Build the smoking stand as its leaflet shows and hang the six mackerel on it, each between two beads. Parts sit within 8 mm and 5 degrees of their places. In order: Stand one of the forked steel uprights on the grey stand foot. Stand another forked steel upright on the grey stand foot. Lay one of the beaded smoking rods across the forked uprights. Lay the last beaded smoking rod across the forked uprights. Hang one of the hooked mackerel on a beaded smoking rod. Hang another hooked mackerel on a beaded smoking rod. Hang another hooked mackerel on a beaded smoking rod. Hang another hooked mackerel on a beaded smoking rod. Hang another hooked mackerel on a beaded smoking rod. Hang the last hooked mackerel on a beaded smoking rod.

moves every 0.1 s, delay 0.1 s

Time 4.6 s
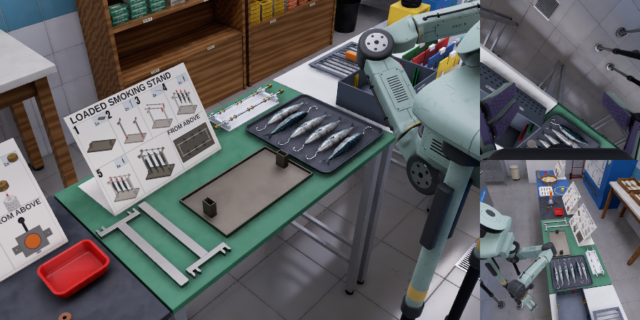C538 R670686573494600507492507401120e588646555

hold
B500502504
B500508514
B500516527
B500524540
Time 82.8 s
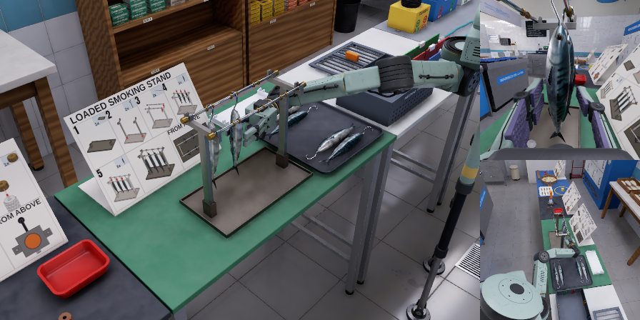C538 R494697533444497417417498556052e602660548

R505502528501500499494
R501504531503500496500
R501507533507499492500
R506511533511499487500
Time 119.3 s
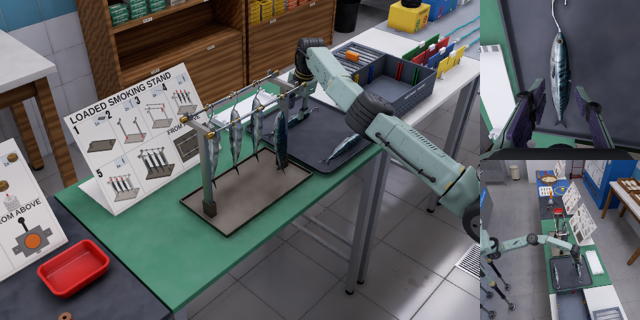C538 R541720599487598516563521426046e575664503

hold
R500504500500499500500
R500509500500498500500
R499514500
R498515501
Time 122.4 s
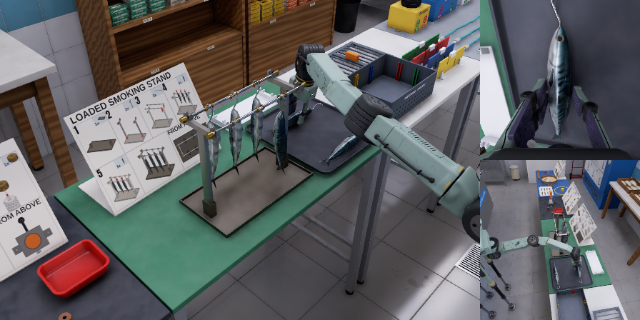C538 R543725601488598516565520427039e575666504

R542470470500499483500
R543470461501498482500e470485453
R540470455502498482500e465498447
R530471451504497483500e464507442
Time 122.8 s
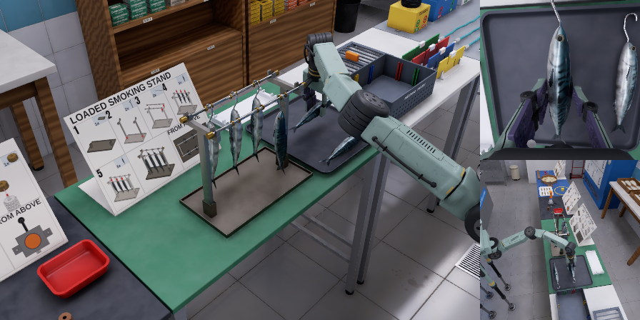C538 R560711589508598517569507428039e566657489

R523471447506496485500e468504433
R513473442509495487500e473503425
R505477440510495488500e480505419
R496482440511495489500e486513418
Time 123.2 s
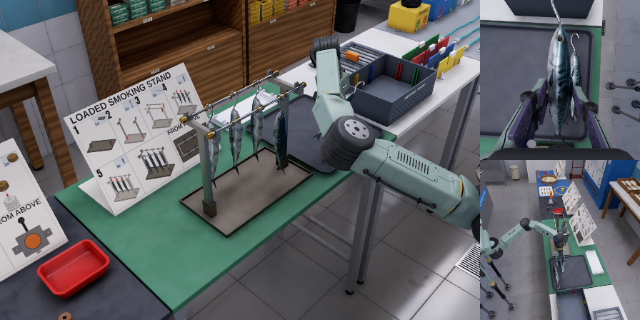C538 R570701570525593526573500432039e553657460

R488485439513494489500
R480488440514494489500e500526417
R474491442514495489500e507532423
R469495444514495488500e510544432
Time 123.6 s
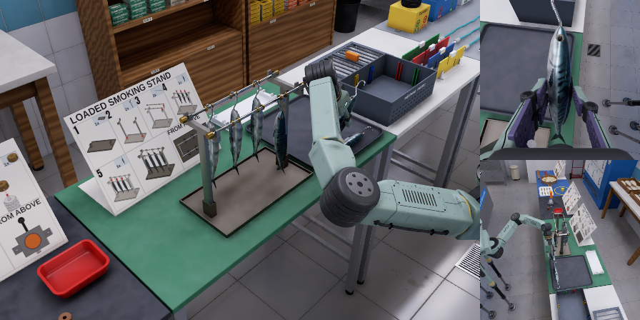C538 R567693544535582546579501439039e550665423

R463498446515494486500
R459502449515494485500
R457505453515495484500
R454507456514495482500
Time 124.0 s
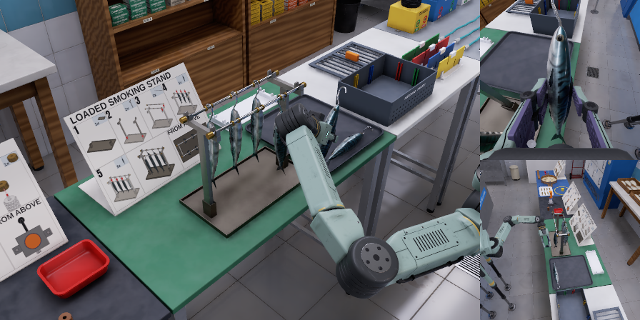C538 R551692518544559567585498447039e556686397

R452510458514495481500
R450512459514494480500
R451513462513494480500
R458512470511495483500
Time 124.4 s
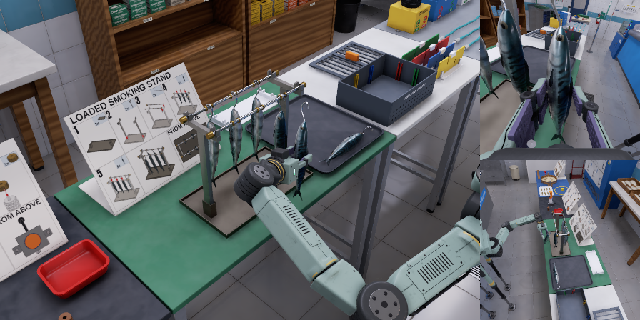C538 R530695499550530581586485452039e561706390

R468510478508497486500
R483506488504498492500
R494502496
hold
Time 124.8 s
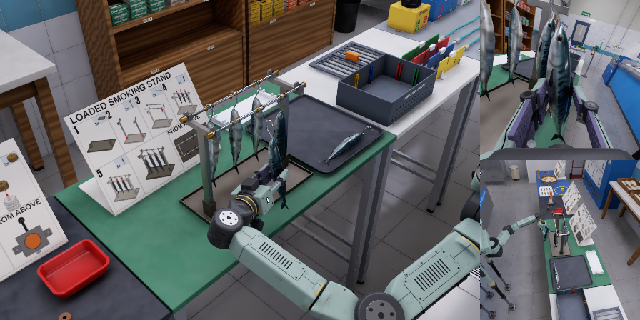C538 R517699489550510586584473454039e562714392

hold
R496501507500499499500
R491503513
R485504520499498498500
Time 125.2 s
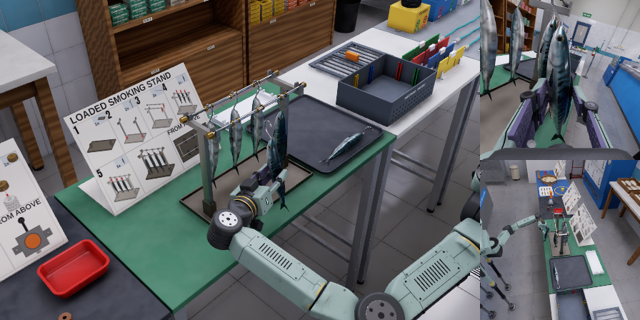C538 R516699490549509587585473455039e562714393

R482502524499497498500
R484493521500497499500
R488484514501498501500
R492479509502499502500
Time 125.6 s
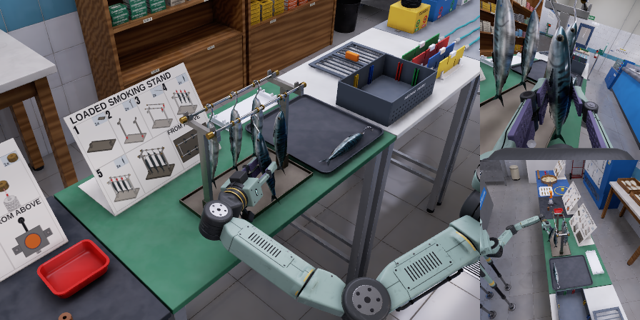C538 R509699499547509588585470457039e557711400

R495479507503500502500
R500486503506502504500
R504493500509504505500
R503501501510504505500
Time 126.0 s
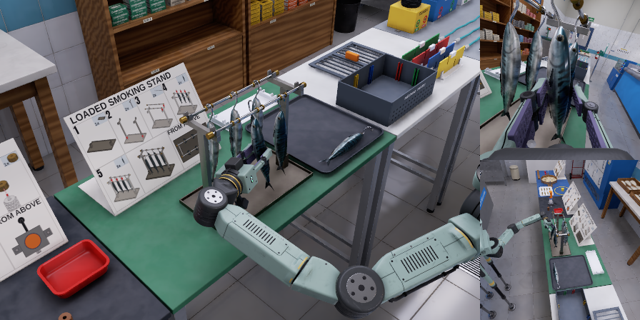C538 R507692502547508588586475456039e554708404

R498508505509503506500
R495510507508502506500
R495510507507502505500
R497508505505501504500
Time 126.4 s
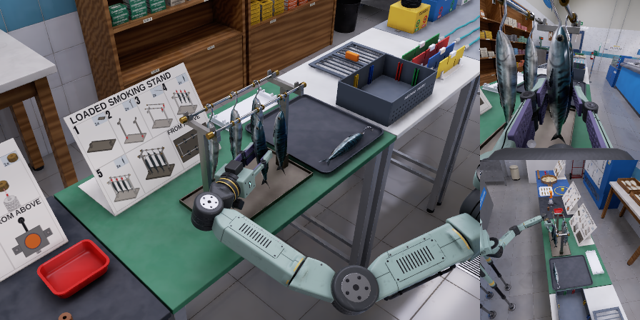C538 R507694503551499586585491449039e553713409

R498506504504500503500
hold
hold
hold
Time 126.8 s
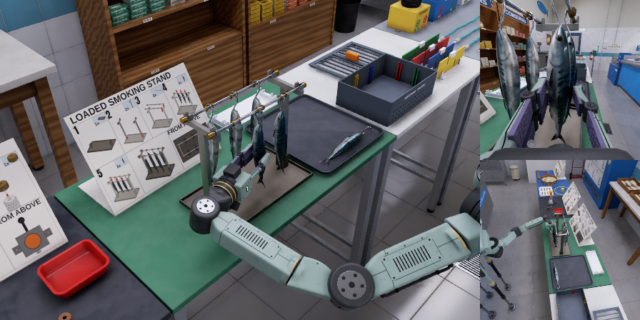C538 R506696505553496585585498447039e553715412

R499501500500501500513
hold
R500500500
hold
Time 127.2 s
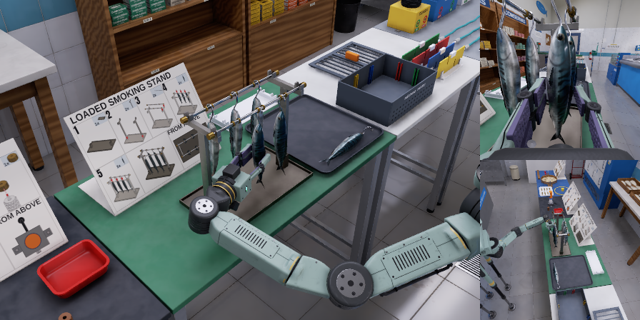C538 R505697505553496585585498447048e552715413

hold
hold
R499500497500499500500
R496500493500497500500
R493501486500494500500
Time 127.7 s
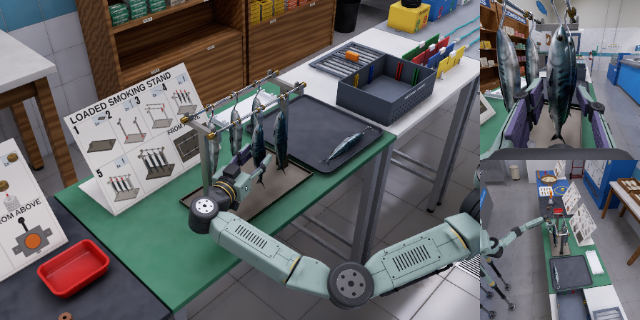C538 R505696505553496585585498447052e552715412

R492501480500491500500
R498502474499490501494
R509504471498490503500e524517464
R525509476496495506500e526516465
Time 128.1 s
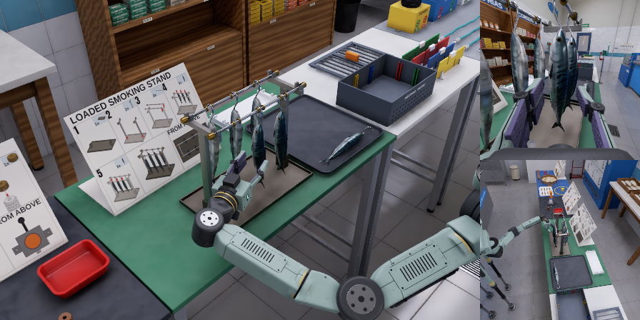C538 R503697496542497591591498458051e557717403

R540516485492502512500
R549522497488507516500
R551524507485509518500
R547522518484508518500
